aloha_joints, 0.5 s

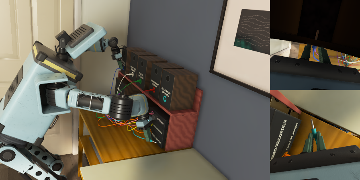R joints 125 49 -110 103 -112 80 -69, 558 -330 824, 22 -29 -93, -80 -60 0, 11. L joints 138 53 -92 80 90 -85 23, 637 383 1051, 36 -3 -93, -7 -100 0, 23. Torso joints 364. Base. Camera -68 -1401 1537, 41 85 -33, 91 -40 9
[2.412, 0.925, -1.600, 1.390, 1.575, -1.479, 0.399, 0.21, 2.180, 0.861, -1.915, 1.792, -1.947, 1.403, -1.203, 0.10, 0.364, 0.000, 0.000, 0.000]

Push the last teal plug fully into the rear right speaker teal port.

[2.470, 1.021, -1.573, 1.443, 1.563, -1.571, 0.448, 0.21, 2.348, 0.923, -1.862, 1.891, -1.837, 1.428, -1.558, 0.00, 0.364, 0.000, 0.000, 0.000]
